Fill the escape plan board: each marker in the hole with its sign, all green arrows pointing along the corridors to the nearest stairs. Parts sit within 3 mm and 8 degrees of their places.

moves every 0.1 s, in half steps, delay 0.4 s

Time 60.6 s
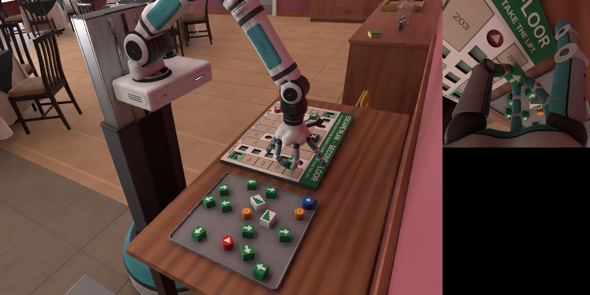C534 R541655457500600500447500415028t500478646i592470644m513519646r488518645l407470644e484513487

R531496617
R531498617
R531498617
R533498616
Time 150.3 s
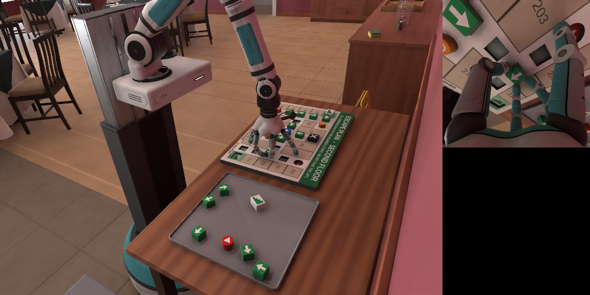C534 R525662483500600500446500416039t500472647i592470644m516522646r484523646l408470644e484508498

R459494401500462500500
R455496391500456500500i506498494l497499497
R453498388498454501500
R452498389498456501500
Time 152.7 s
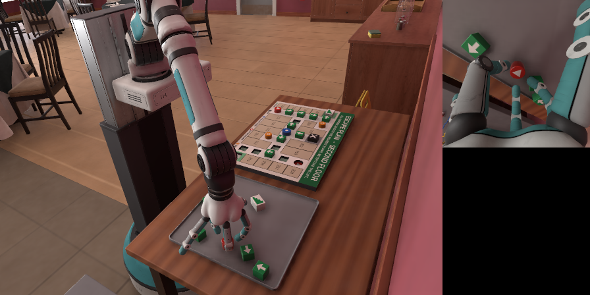C534 R485660385500600500570500429044t500470647i612464629m518524646r482525646l388463629e456525450

hold
hold
R499510503t500504500m498498500r502498500
R498522501t500505500m497497500r503496500
R500522500t500505500m497497500
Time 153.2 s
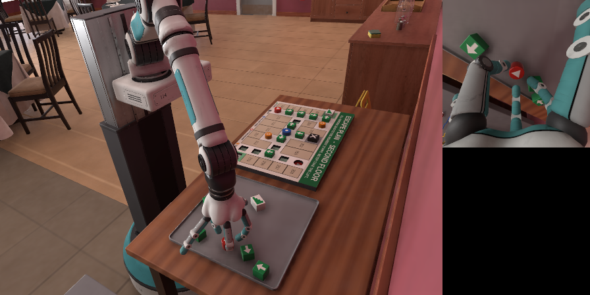C534 R486661386500600500570500429044t500470647i612464629m518524646r482525646l388463629e456525450

R500512500t500505500m498496500r503496500
R499504503t500505500m498496500r503496500
Rt500505500m498496500r503496500
R498488501t500505500m497496500r503496500
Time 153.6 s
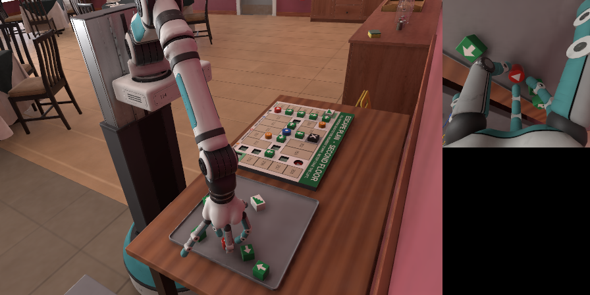C534 R486664386500600500570500429038t500474647i612464629m516522646r484522646l388463629e456527449

R498476501t500502498m499499499r501499499
R498460501t500506496i499500501m497497497r503496497l501501502
R499454503t500509495i497501503m496494496r504494496l504502504
R499466503i494502505m495494497l506502505
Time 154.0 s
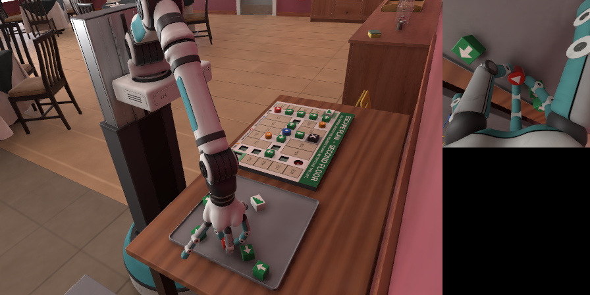C534 R486665386500600500570500429030t500479647i612464629m514519647r486519647l388463629e457528449

Ri494502505m496494497r504494497l506502505
Ri494502505l506502505
Ri494502505l506502505
R499498503t500509495i494502504m495493496r505493496l506502504
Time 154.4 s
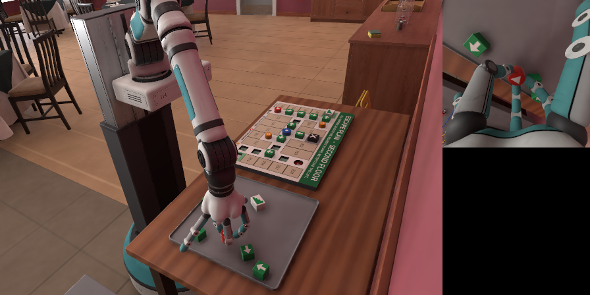C534 R486657386500600500570500429028t500480646i610464631m514519646r487518646l390464631e455523451

R509492515500498500500t500511494i494502504m494491495r507491495l506502504
R522488533500494500500t500512494i493502504l507502504
R538488554500490500500i493502504l507502504
R551490572500488500500i493502504m493491495l507502504
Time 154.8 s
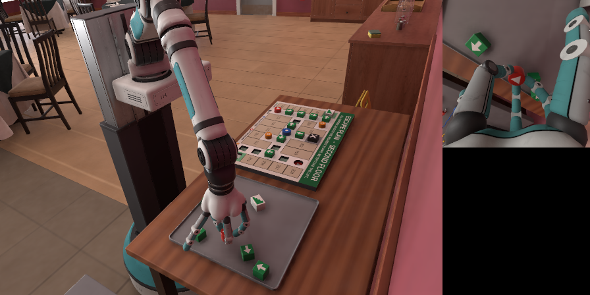C534 R486657386500600500570500429028t500480646i603467637m513519646r487518646l397467637e455522452

R562494587500486500500i495502503l507502503
R569498594500484500500i495502503
R570498596502484499500
R570498596502484499500
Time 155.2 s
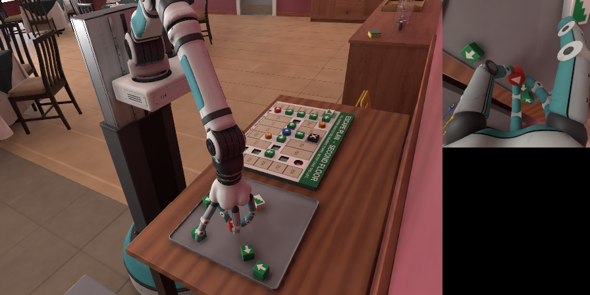C534 R492655394500600500574500433027t500480646i595469642m514518646r487518646l405469642e458519455

R570498596502482499500
R571498598502482499500
R571498598500484500500
R570498596500484500500
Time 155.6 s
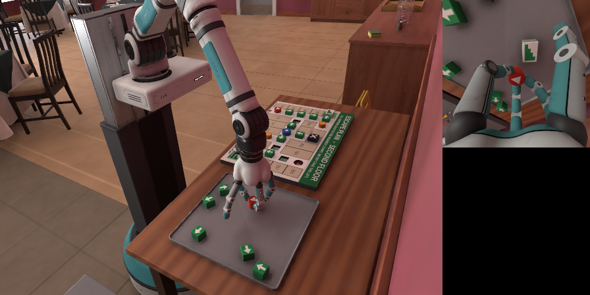C534 R507655414499600500581500442027t500480646i590471645m513518646r487518646l411471645e466514464

R570498596501484497500
R570498596502484499500
R570498596502484499500
R567500592502482499500
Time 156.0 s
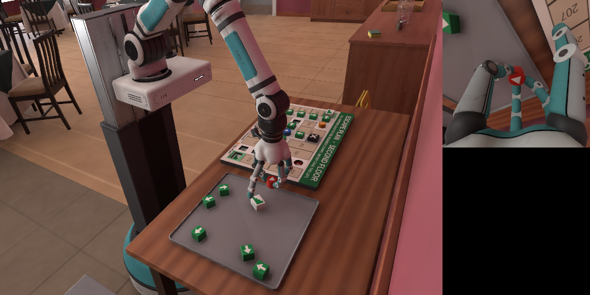C534 R523655435499600499588501453027t500480646i589471645m513518646r487518646l411471645e474512475

R560502580502486499500
R546504565502488499500
R530510542502492499500
R516512526
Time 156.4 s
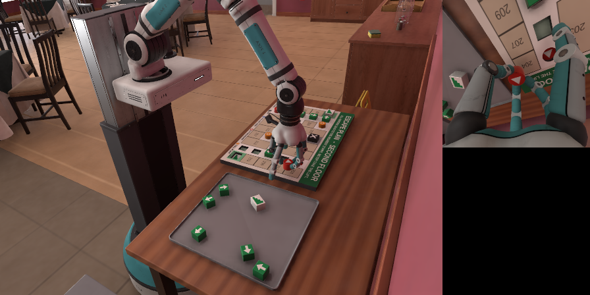C534 R539655456499600500593500464027t500480646i589471645m513518646r487518646l411471645e482512486

R506508510501498497500
hold
hold
hold
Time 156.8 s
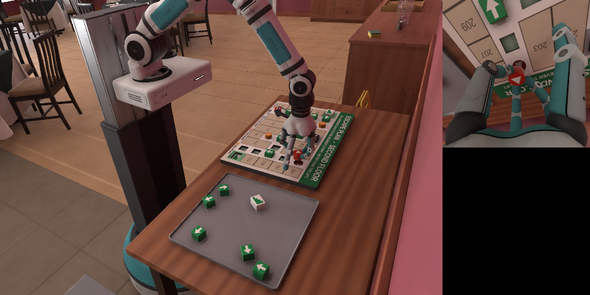C534 R548657468499600500596501471027t500480646i589471645m513518646r487518646l411471645e488515493

hold
hold
R496498498
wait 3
R497510499
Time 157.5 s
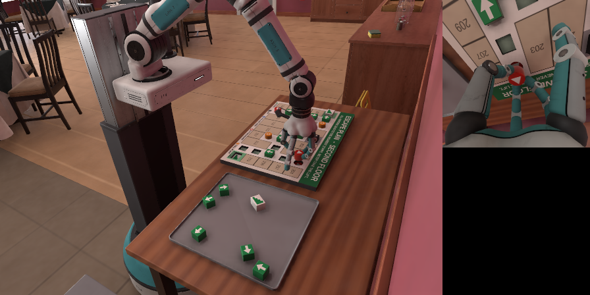C534 R549658469500600500596500472027t500480646i589471645m513518646r487518646l411471645e489516493

R497522499500502500500t500511495r507490494
R497522499
R497516499
R496514500
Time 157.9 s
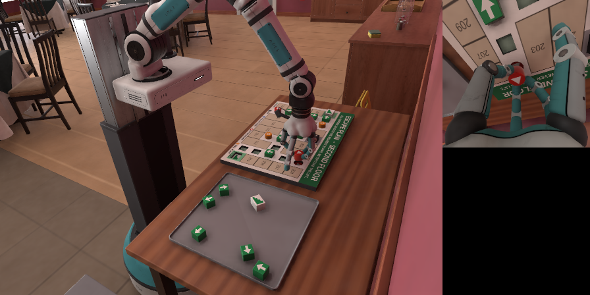C534 R549658469500600500596500472027t500480646i589471645m513518646r487518646l411471645e489516493

R497514499
R497510499
hold
hold
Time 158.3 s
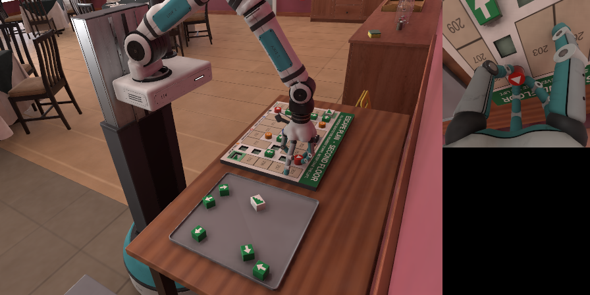C534 R549662469500600500596500471027t500480646i589471645m513518646r487518646l411471645e491519492

Rt500508496m495493496r505493496
R497500499t500503499m498498499r502498499
Rt500499500m500501500r500501500
hold
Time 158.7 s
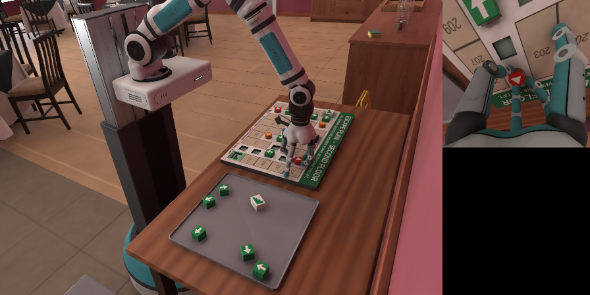C534 R549665469500600500596500471027t500480646i589471645m513518646r487518646l411471645e492520492

Rt500499500m500501500r499500500
R497498499t500499500m501501500r499501500
R497482499t500496500i503499499m502502500r498502500l497499499
R496468498t500491500i510497495m504506500r496506500l490497495
R488464484500498500500i513496492r496505500l487496493
R479470466500494500500i513496492m502503500l487496492
R468478442500492500500i512496491l488496491
R458486423500490500500i510496492l490497492
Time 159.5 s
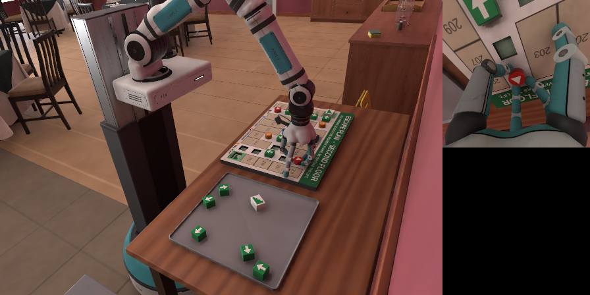C534 R549664469500600500596500471033t500477647i590471645m515520646r486520646l410471644e491520492

R447494408500486500500i504498496l492498494
R442498400500484500500i504499497
R441498395500484500500i503499497l498499498
R441498395498486501500
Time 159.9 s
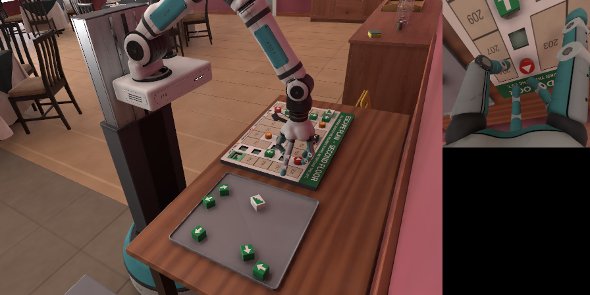C534 R545657462500600500597500475046t500469647i606466635m518525646r482525646l395466636e487515489

R441498395498486501500i502499498
R441498395498484501500i503499497l497499497
R441498395498484501500l497499498
R441498395498484501500
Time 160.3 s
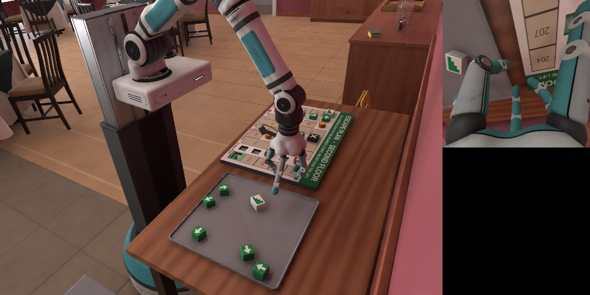C534 R533657441500600501599500486046t500469647i611464631m518525646r482525646l387464629e480516478

R441498395500486500500
R441498395500486500500
R441498395497484499500
R443500399497484499500
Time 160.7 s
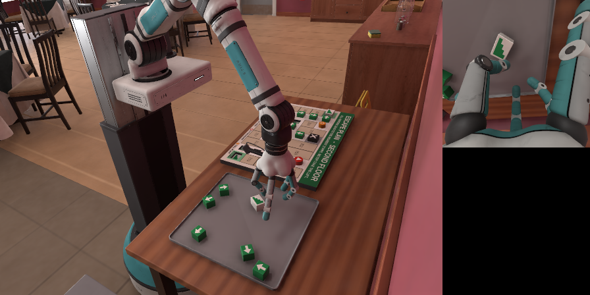C534 R521657418500600500600500497046t500469647i612464630m518525646r482525646l389464631e474519467

R450504413498488501500
R459508429498490501500
R474514453
R483518473500496500500
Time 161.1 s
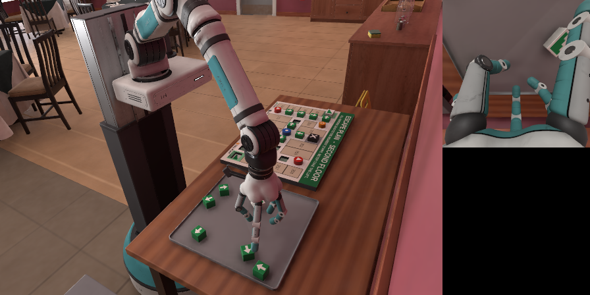C534 R509657395500600500600500509046t500469647i611464631m518525646r482525646l388463629e466524456

R494512490
hold
hold
hold
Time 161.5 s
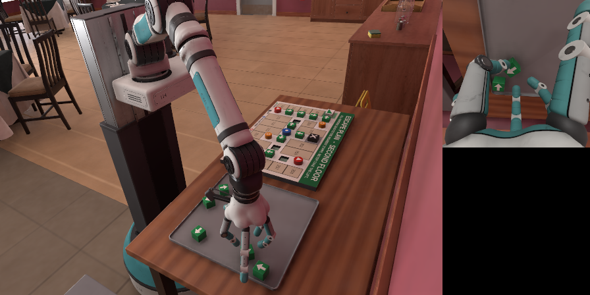C534 R500659379500600500599500517046t500469647i611464631m518525646r482525646l388463629e462532449

R498498501
hold
R498506501t500504500m498498500r502498500
R499518503t500505500m497496500r503497500
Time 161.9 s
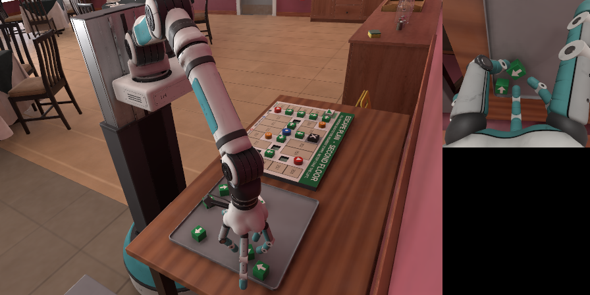C534 R499661377500600501598500518046t500469647i611464631m518525646r482525646l388463629e462534448

R501522502500498500500t500505500r502496500
R501516502t500505500m498496500r502496500
R498508501t500505500m497496500r502496500
Rt500505500m497496500r503496500
R498494501t500501500m500499500r501500500
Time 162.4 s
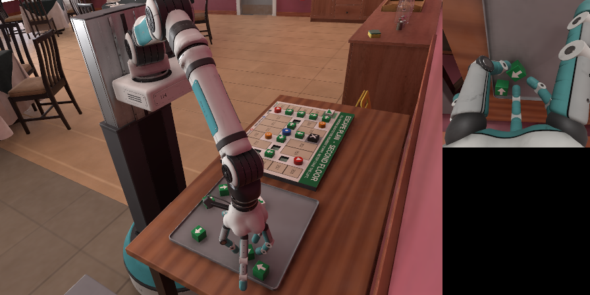C534 R499663377500600501598500518041t500472647i611464631m517523646r483524646l388463629e462536447

R499484503t500504497i501500499m499497498r502498498l501500501
R499468503t500508496i498501502m497495497r503495497l504502504
R498454501t500509495i495502505m495494496r504493496l506502505
R500458500i493502506l506502505
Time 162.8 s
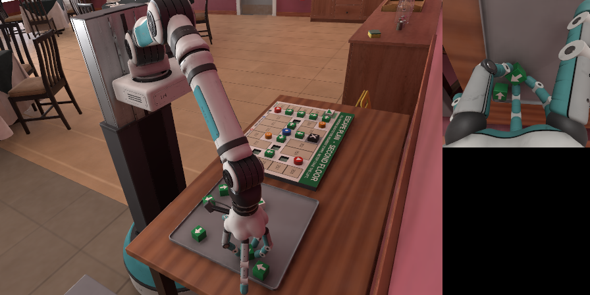C534 R499665377500600500598500519033t500477647i611464631m514520647r485520647l388463629e462537446

R498478501i493502506m496494497l506502505
Ri494502504l506502505
Ri496501503l506502504
Ri496501503m497493497l506502504
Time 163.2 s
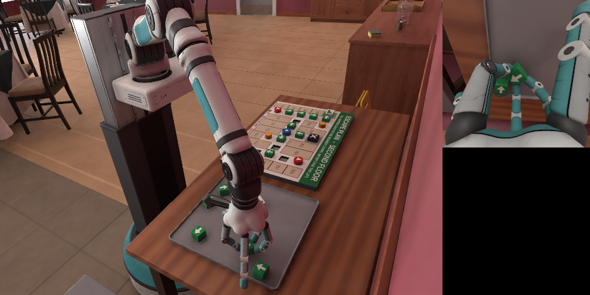C534 R499661377500600500598500519031t500478646i610464632m514520646r486520646l390464631e461533448

Ri495502503l507502504
R499498503i499501501l507502504
R500498504i500500499l507502504
Ri499500500r503494498l507502503
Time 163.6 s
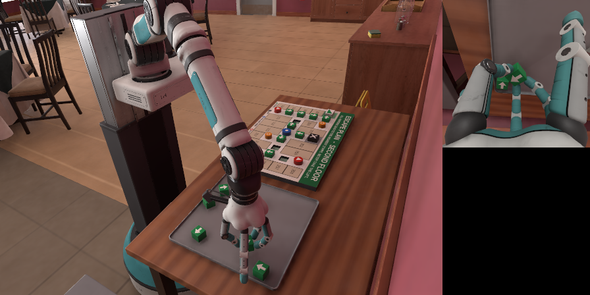C534 R499657377500600500598500519030t500478646i601467639m513520646r486520646l398467638e461532449

hold
Ri495502503
hold
R500496504t500510496i496501502m496492497r503492497
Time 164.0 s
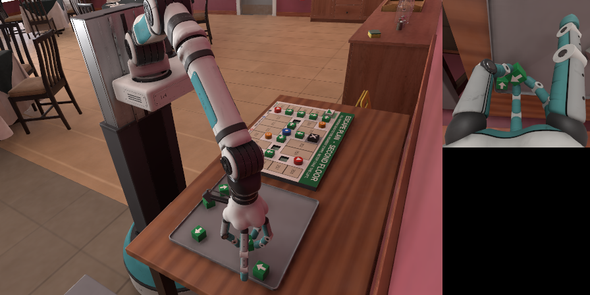C534 R499657378500600501598500519030t500478646i598468641m514519646r486520646l405469642e461532449

R504492519500504500500t500512494m495491495r504490495
R509486539500508500500i498501501m495490495r505490495
R517486567500512500500t500513494i498501501
R523490589500514500500i497501501
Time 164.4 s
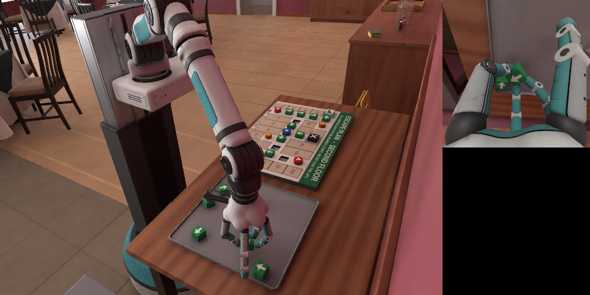C534 R499657378500600501598500519030t500478646i594470643m514519646r486520646l411471645e461532449

R527496607500518500500
R531498617500522500500
R533498620500522500500
R533498620500522500500
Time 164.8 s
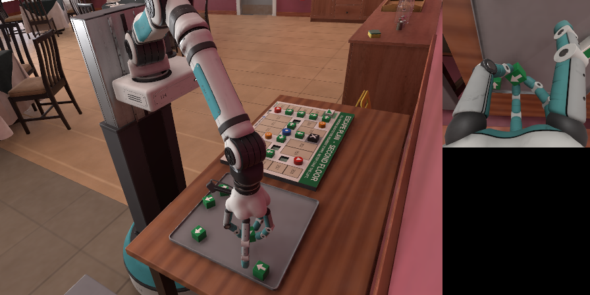C534 R502655386500600500599500513030t500478646i591470644m513519646r486519646l411471645e462526453

R533498620502522499500
R533498620502522499500
R533498620502522499500
R533498620502520499500
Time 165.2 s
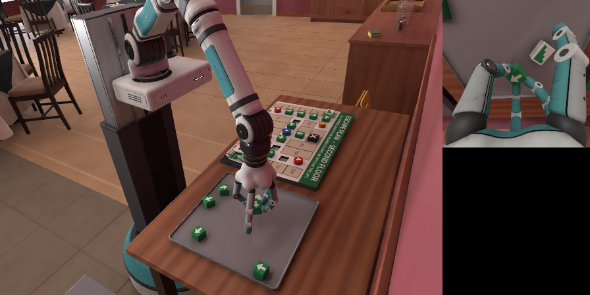C534 R509655410500600500600500498029t500478646i589471645m513519646r486519646l411471645e467516464

R532498619502520499500m497490496r504490496
R532498619500522500500
R532498619500522500500
R532498619502522499500
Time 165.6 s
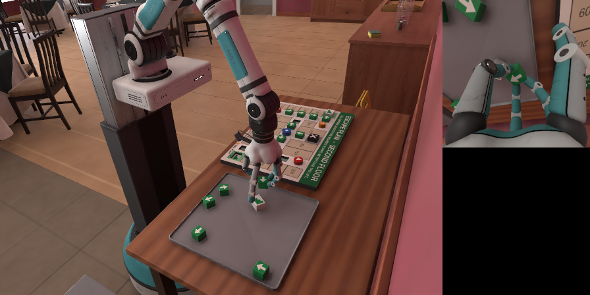C534 R516655436500600500598500481030t500478646i589471645m513519646r486519646l411471645e472509476

R532498619502522499500
R531498617502522499500
R526502601502518499500
R521506581502514499500
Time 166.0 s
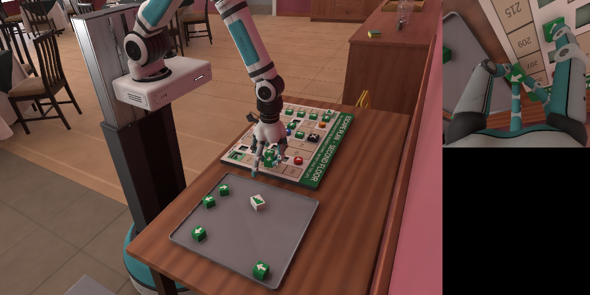C534 R524655462500600499594500466030t500478647i589471645m513518646r486519646l411471645e477506489

R514510554503510501500
R507512531502506499500
R503508512502504499500
hold
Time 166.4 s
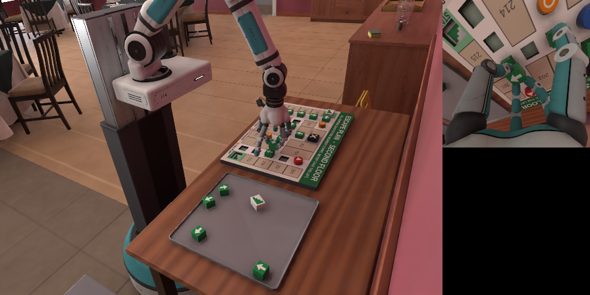C534 R531655487500600499587500452030t500478647i589471645m513518646r486519646l411471645e481505502

hold
hold
hold
hold
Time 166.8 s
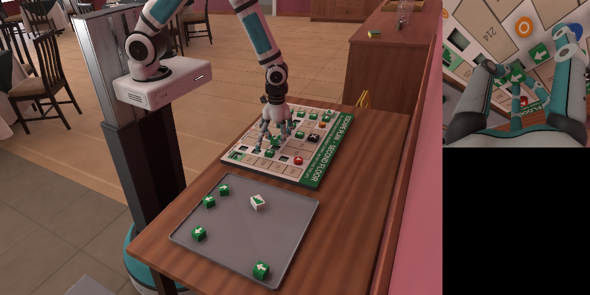C534 R533657495499600499585500447030t500478647i589471645m513518646r486519646l411471645e484506506

R496498498
hold
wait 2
R498510501
R497522499
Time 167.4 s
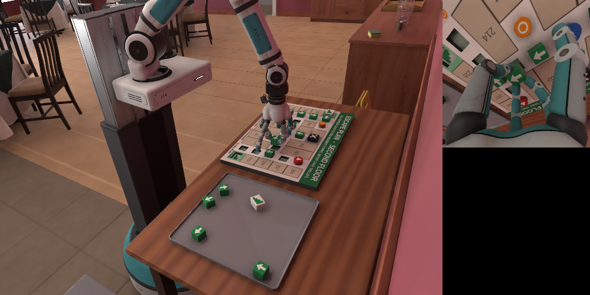C534 R533657495500600500584500447030t500478647i589471645m513518646r486519646l411471645e484506506

R497524499
R497516499t500513493r503490495
R497514499
R497516499
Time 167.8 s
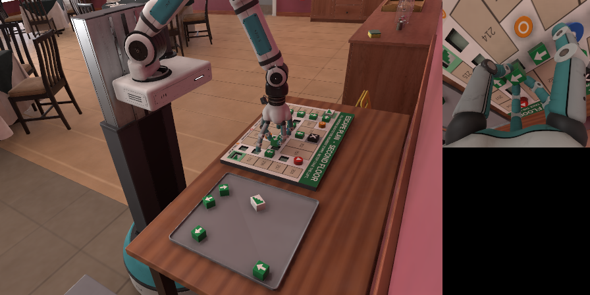C534 R533659495500600500584500447030t500478647i589471645m513518646r486519646l411471645e485507506

hold
hold
R497498499
hold
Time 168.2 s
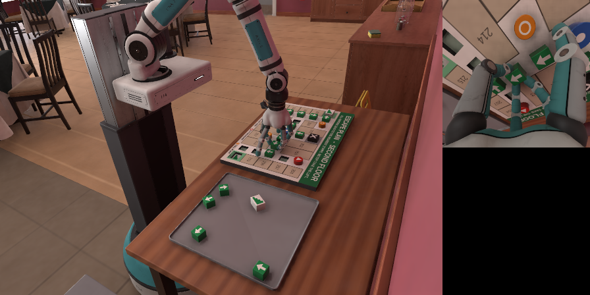C534 R533664494499600500585500447029t500478646i589471645m513518646r486519646l411471645e487510505

Rt500510496m498493497r502492497
Rt500503499m499497499r501497499
R497500499t500499500m500501500r500501500
hold
Rm501501500r499501500
Rt500499500
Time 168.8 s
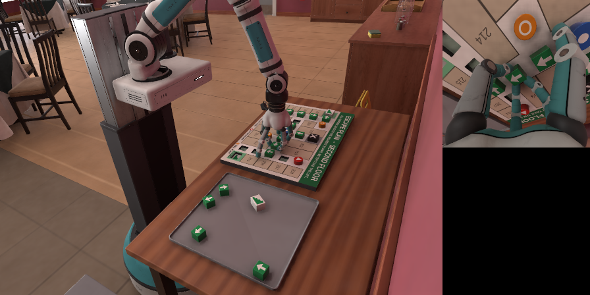C534 R533664494500600500585500447030t500477647i589471645m514518646r486519646l411471645e488511505

R497496499t500496500i503499499m503502500r497502500l497499499
R497482499t500493500i510497495m504504500r496504500l490497495
R496468498500498500500t500495499i515495491m503504500r497504500l487496493
R492464484500494500500i514495491r499502500l487496492
R487472466500488500500i512496491l488496491
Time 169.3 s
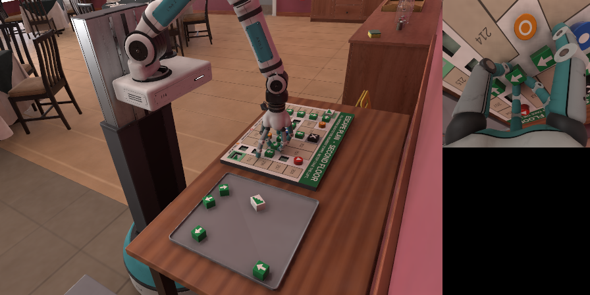C534 R533665494500600500584500447034t500475647i589471645m514520646r485521646l411471645e488511505

R480480440500478500500t500500501i509497493l490497492
R472488419500470500500i506498494l492498494
R466494401500464500500
R464496393500460500500i501500499l498499498
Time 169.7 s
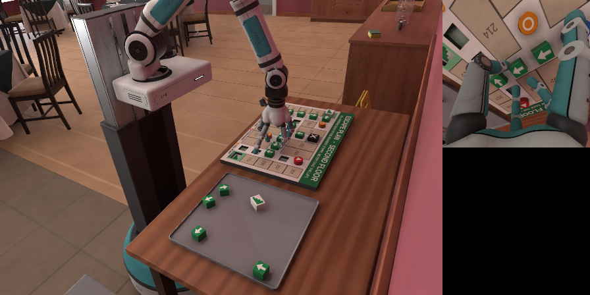C534 R532659492500600500586500449044t500470646i604466636m518524646r482524646l397466637e485508505

R463498389499460498500
R463498389497460499500i502499498
R462498390498458501500i504499496
R462498390498458501500
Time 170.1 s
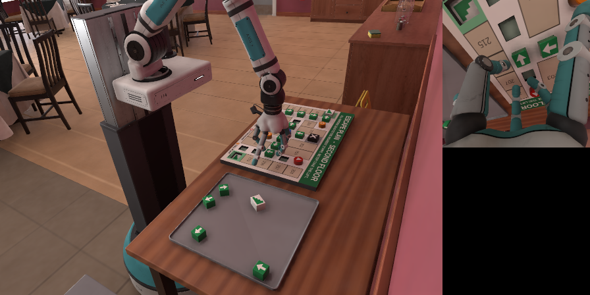C534 R526657474500600500596500471044t500470647i609464632m518524646r482524646l387464630e480506496

R462500390500458500500
R463500392500460500500
R468504405498466501500
R475508424497472499500
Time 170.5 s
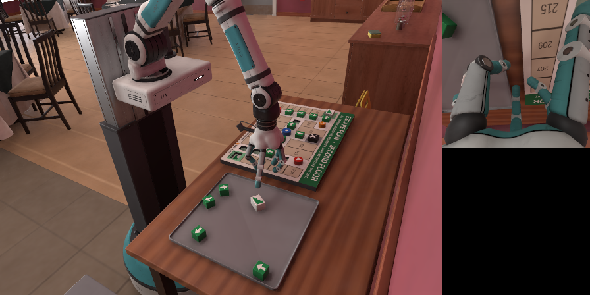C534 R519657450500600500600500502044t500470647i610464632m518524646r482524646l387463629e475507483

R482514450497480499500
R488518472498488501500
R494512487
hold
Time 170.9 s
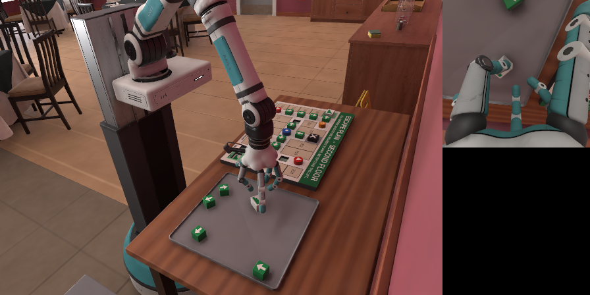C534 R512658428500600501596500529044t500470647i610465632m518524646r482524646l387463629e471512472

R498498501
hold
hold
hold
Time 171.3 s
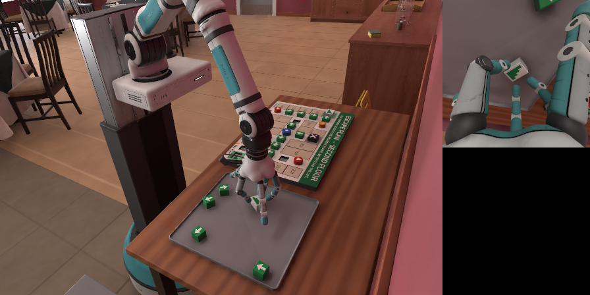C534 R510661422500600500593500536044t500470647i610465632m518524646r482524646l387463629e470515467

hold
R499498503
hold
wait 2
R498512501t500505499i503499497m498498500r502498500
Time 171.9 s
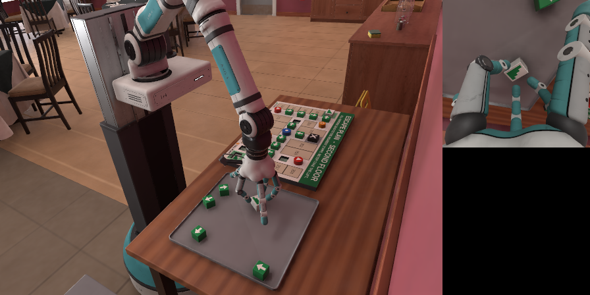C534 R510661422500600500593500536044t500470647i610465632m518524646r482524646l387463629e470515467

R500524500t500506499m497497500r503497500
R500522500
R497512499t500504500m498496500r502496500
R497506502t500504500m498496500r502496500
R498500501t500504500m498496500r502496500
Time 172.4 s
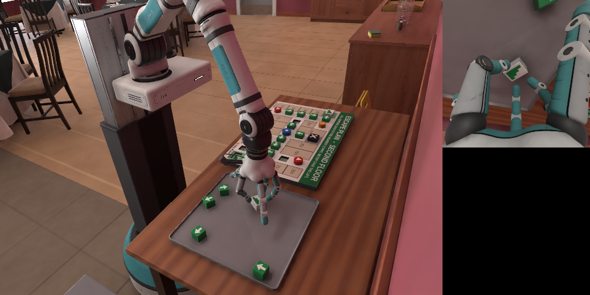C534 R510662422500600500593500536043t500471647i610465632m518524646r483524646l387463629e470516467

R498488501t500501499m500499499r501499499
R498476501t500504498i501499499m498497498r502497498l502501502
R498462501t500508496i498500502m496495497r504495497l506502505
R497454499i495502504r504494497
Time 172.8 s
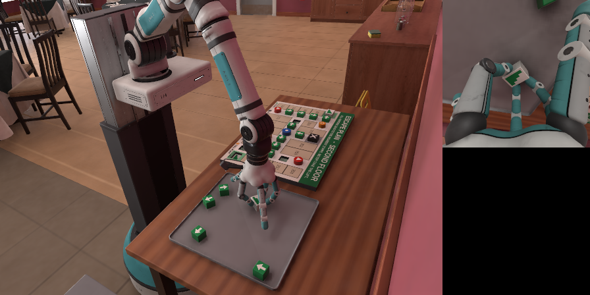C534 R510665422500600500593500536033t500476646i610465632m515520647r485520647l387463629e472518465

R497466499t500508496i493502506m496494497l506502505
Ri494502505l506502505
Ri494502505r503494497l506502505
Rl506502504
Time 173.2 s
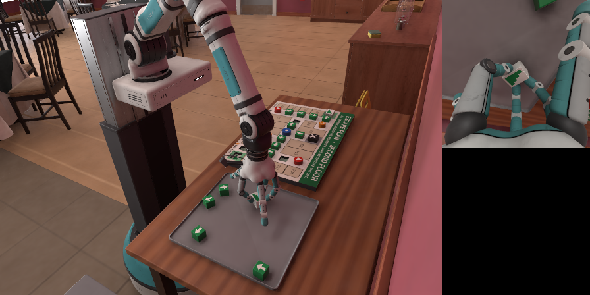C534 R510661423500600500593500536031t500477646i610464632m514520646r486520646l389464631e470515467

R498498504t500509496m496493497r504492497l506502504
R494492518500506500500t500512495m495491496r505491496l506502504
R489486537500516500500t500512494r505491495l507502504
R484486563500526500500r505491495l506502504
